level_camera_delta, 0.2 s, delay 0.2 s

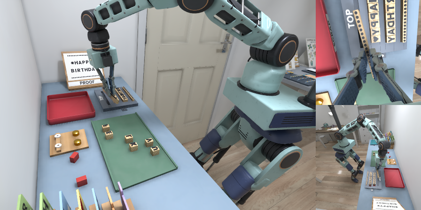R -174 339 704, 12 99 11, 79 -16 59, 9. Base. Camera 427, 4 48 87, 100 -9 0

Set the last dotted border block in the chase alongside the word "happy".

R462512552502517500491 B500500500
